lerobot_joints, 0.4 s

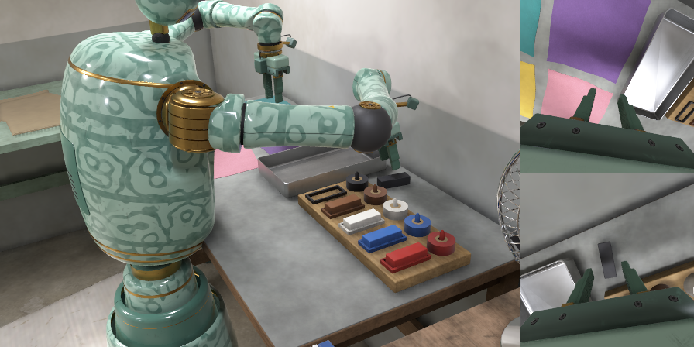R joints 93 27 -88 87 100 -100 100, 600 -134 74, 24 -5 -97, -15 -99 1, 50. L joints 117 48 -97 119 -114 108 -137, 440 196 183, 0 0 -100, 13 -99 0, 41. Torso joints 254. Base. Camera -157 -1151 689, 33 83 -45, 91 -40 -8
{"right_j1.pos": 92.9, "right_j2.pos": 27.0, "right_j3.pos": -87.9, "right_j4.pos": 86.7, "right_j5.pos": 99.7, "right_j6.pos": -100.0, "right_j7.pos": 100.0, "right_grip.pos": 46, "left_j1.pos": 116.8, "left_j2.pos": 48.4, "left_j3.pos": -97.1, "left_j4.pos": 118.7, "left_j5.pos": -113.5, "left_j6.pos": 108.0, "left_j7.pos": -137.4, "left_grip.pos": 37, "t1.pos": 254.4, "forward.pos": 0.0, "left.pos": 0.0, "turn_left.pos": 0.0}

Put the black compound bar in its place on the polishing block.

{"right_j1.pos": 91.7, "right_j2.pos": 26.2, "right_j3.pos": -87.9, "right_j4.pos": 84.5, "right_j5.pos": 97.8, "right_j6.pos": -98.5, "right_j7.pos": 99.2, "right_grip.pos": 46, "left_j1.pos": 116.8, "left_j2.pos": 48.4, "left_j3.pos": -97.1, "left_j4.pos": 118.7, "left_j5.pos": -113.5, "left_j6.pos": 108.0, "left_j7.pos": -137.5, "left_grip.pos": 37, "t1.pos": 254.4, "forward.pos": 0.0, "left.pos": -0.1, "turn_left.pos": 0.0}
